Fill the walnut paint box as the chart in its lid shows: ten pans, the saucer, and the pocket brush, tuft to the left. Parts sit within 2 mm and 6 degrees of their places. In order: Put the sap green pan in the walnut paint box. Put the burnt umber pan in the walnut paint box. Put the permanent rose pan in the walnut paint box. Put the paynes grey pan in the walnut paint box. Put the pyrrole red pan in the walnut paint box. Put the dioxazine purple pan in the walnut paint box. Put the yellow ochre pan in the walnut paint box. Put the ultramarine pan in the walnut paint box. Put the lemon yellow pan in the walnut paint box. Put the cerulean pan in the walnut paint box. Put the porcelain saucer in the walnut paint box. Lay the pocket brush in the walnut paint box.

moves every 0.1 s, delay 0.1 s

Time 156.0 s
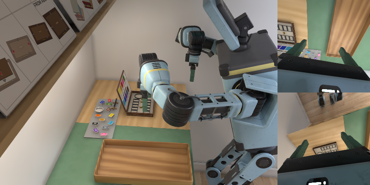C530 R576671588499600499481499402110e573642662 L512676526500600500480500402110e536634454

hold
B500500503
B501502511
B501504523
B501506535
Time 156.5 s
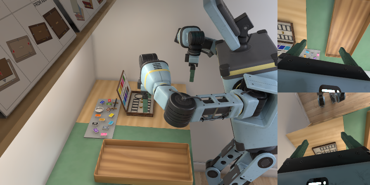C530 R575671587499600499483499401110e571642661 L513676524500600500483500402110e537634452

B502507545
B502508554
B502510562
B503511569
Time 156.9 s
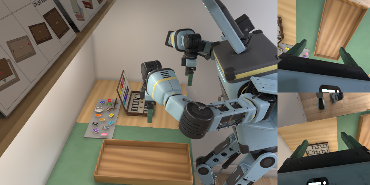C530 R568671574500600499498499400110e555642649 L516676503500600500497500400110e548634437

B503512573
B503512577
B503512578
B502512578
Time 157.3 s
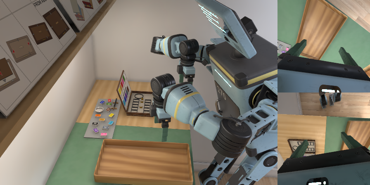C530 R560671553500600499520499402110e533642624 L526676472500600500520500402110e572634416

B502512574
B503512571
B503511565
B502509558
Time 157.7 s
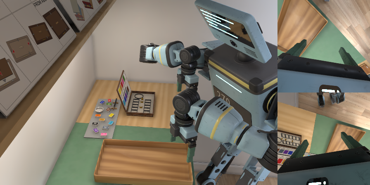C530 R559671532500600499542499409110e515642594 L543676444500600501541500409110e601634400

B502507549
B501506540
B501505529
B501503518
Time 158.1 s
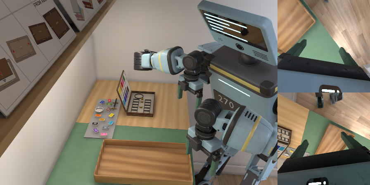C530 R560671518500600499554499416110e508642571 L557676430500600501553500415110e622634393

hold
hold
hold
hold
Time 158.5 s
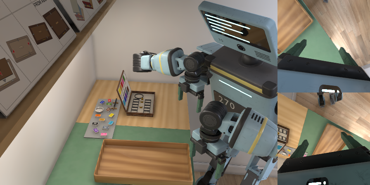C530 R560671516500600499556499417110e506642567 L559676428500600501555500416110e626634392

hold
hold
hold
R499500501500501500460
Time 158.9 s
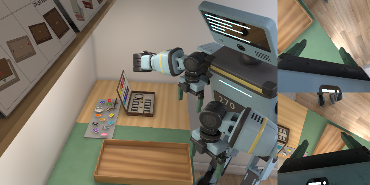C530 R560671516500600499556499417110e507642567 L559676428500600500555500417110e626634392

R494503503500504500460e499495512
R486506507501508500460e499490525
R476510513501516500460e501487541
R467513519500523500460e503497553
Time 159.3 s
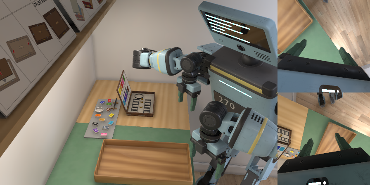C530 R556673518500600500548500412067e506640572 L559676428500600501555500417110e626634392

R460517528500528500462e507509563
R456521536500532500500
R457522542500534501500
R461521546501534501500
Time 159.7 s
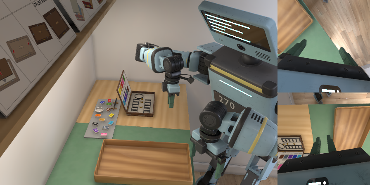C530 R538681531501600500505500400022e510642598 L559676428500600501555500417110e626634392

R465521549501534501500
R469521552500534501500
R474521556500534501500
R479521559501534501500
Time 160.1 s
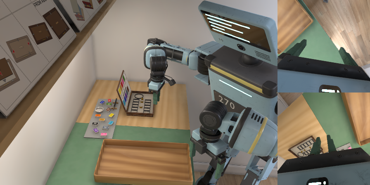C530 R524690553500600499455500411022e526646627 L559676428500600501555500417110e626634392

R485521562501534500500
R491521562501534501500
R497521564501534501500e562488534
R502520564500534501500e562489526
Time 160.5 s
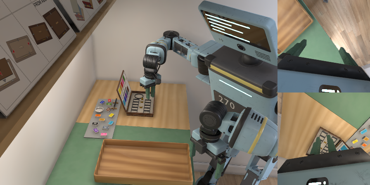C530 R518700580500600500416500445022e550642647 L559676428500600501555500417110e626634392

R508519563500534501500e562488520
R514519561501532500500e557487513
R516517551501527500500e547490507
R515513539501521501500e538493504
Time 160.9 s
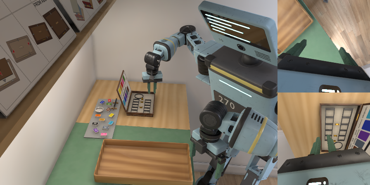C530 R523709606500600500400500491022e577637655 L559676428500600501555500417110e626634392

R511508526500514500500
R507505515500508500500
R503504507500504500500
R501504502
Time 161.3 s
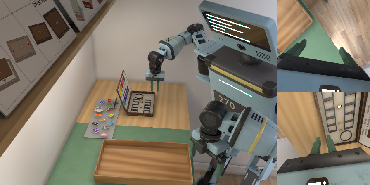C530 R527712616500600500401500511022e589634656 L559676428500600501555500417110e626634392

hold
hold
hold
R498513493501500500500
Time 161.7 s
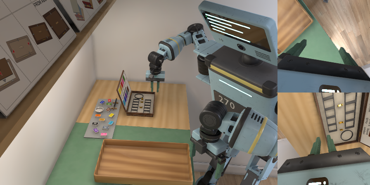C530 R527713616500600500401500511022e589634656 L559676428500600500555500417110e626634392

R497525486501499500500
R497527485
R497522488e482508499
R499519494e488508499
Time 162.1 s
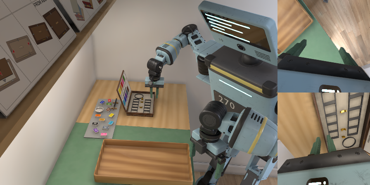C530 R526722611500600500401500510022e581636656 L558676428500600500555500417110e626634392

R500516498
R500512500
R500508500
R500504500
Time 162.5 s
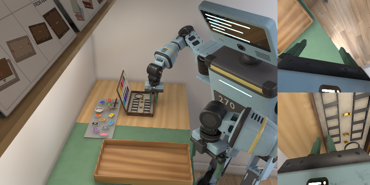C530 R525729610500600500401500510022e577638655 L559676428500600500555500416110e626634392

hold
hold
R500500500500500500478
hold
hold
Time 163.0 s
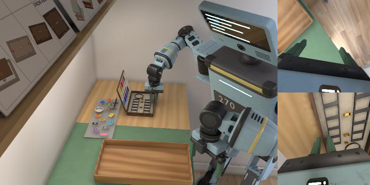C530 R525729610500600500401500510013e576638655 L559676428500600500555500417110e626634392

R500500500
R500500500
R505500500
R511500499
R520500498
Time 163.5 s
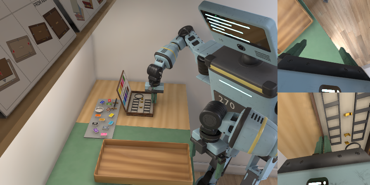C530 R526729610500600500401500510005e577638655 L559676428500600500555500417110e626634392

R525500498
R523500498
R517500498e511499501
R509500498
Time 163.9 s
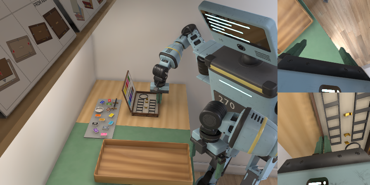C530 R534729609499600500401499511005e582635656 L559676428500600500555500417110e626634392

R504500499
hold
hold
R502500500500499499533
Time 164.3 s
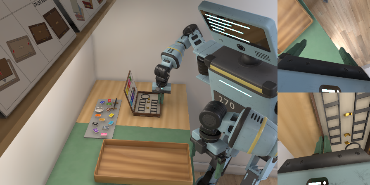C530 R536729609499600500401499511005e584636656 L558676428500600500555500417110e626634392

hold
hold
R500500500500500500500
R500499500
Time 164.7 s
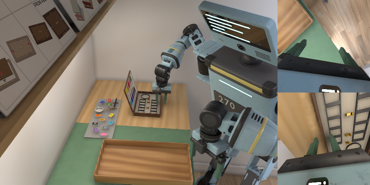C530 R536729609500600500400500510038e584636656 L559676428500600500555500417110e626634392

R500494500
R499488500
R496480499
R490472499
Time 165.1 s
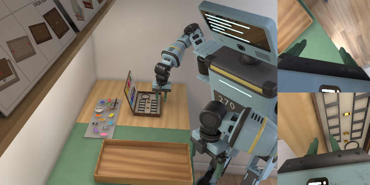C530 R536726609500600500400500510038e585635656 L559676428500600500555500417110e626634392

R480463499500501500500e501500500
R469458498500502500500e491505500
R460455497500502500500e479506499
R454454497500503500500e469507497
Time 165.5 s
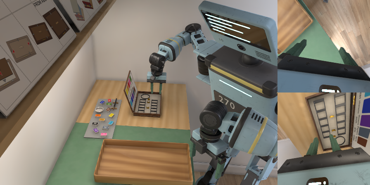C530 R526709609500600501401500512038e585634656 L559676428500600500555500417110e626634392

R449455496500503500500
R446458496500502500500
R444464496500502500500
R440471497500503500500
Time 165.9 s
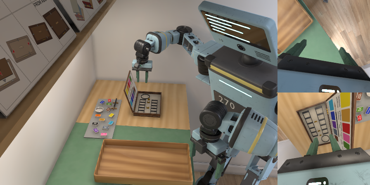C530 R504690608500600500401500515038e570637654 L559676428500600500555500417110e626634392

R436484497500504500500
R435498497501504500500
R439517497501504500500
R445533496501504501500
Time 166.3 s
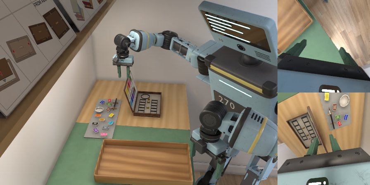C530 R477684607501600500402501520038e547641645 L559676428500600500555500417110e626634392

R455547497501504501500
R465555497501503501500
R476554498501502501500
R484547499501502501500
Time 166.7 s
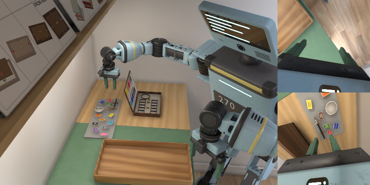C530 R459704605501600500403501525038e532648634 L559676428500600500555500417110e626634392

R491537500
R496527500
R499516500500500501500
R499508501e500498500
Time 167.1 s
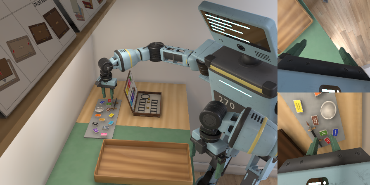C530 R456719605501600500404501527038e528653629 L559676428500600500555500417110e626634392

hold
R500500500
hold
hold
R501509499500496500500
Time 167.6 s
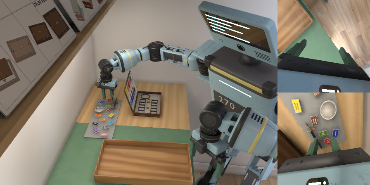C530 R456720605500600500404500527038e528653629 L559676428500600500555500417110e626634392

R502517499500492500500
R502520499500493500500
R500517500
R500513500
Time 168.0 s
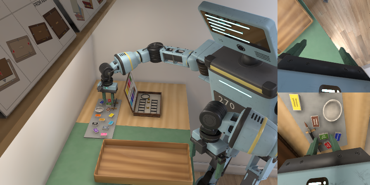C530 R456727605500600500402500519038e528654629 L559676428500600500555500417110e626634392

R500508500
hold
hold
hold
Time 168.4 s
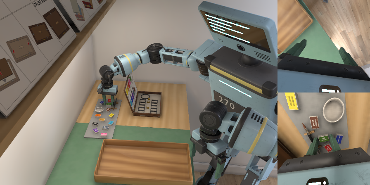C530 R456730605500600500402500519038e528655628 L559676428500600500555500417110e626634392

R500500500500500500462
hold
hold
hold
R500497500
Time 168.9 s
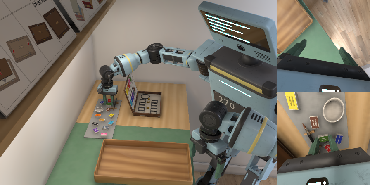C530 R456730605500600500402500519031e528655628 L559676428500600500555500417110e626634392

R500492500
R501483500
R502474500
R506463502
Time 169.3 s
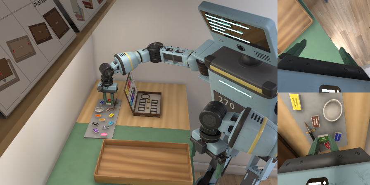C530 R457724605500600500402500519031e528654629 L559676428500600500555500417110e626634392

R511451504500499499500
R518443506500498499500
R524440507499497499500
R533443508499497500500
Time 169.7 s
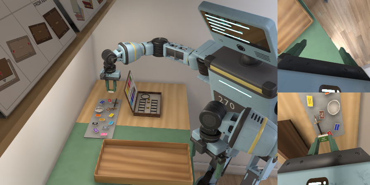C530 R463703607500600501401500517031e533648635 L559676428500600500555500417110e626634392

R542448509500497500500
R551463510500497499500
R560483509e547487527
R561507509500498499500e552490525
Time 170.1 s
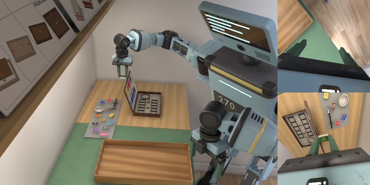C530 R482684611499600501401499512031e548641645 L559676428500600501555500417110e626634392

R553531510e550491520
R542550510e540491513
R530559510e526495507
R521559509e512499503
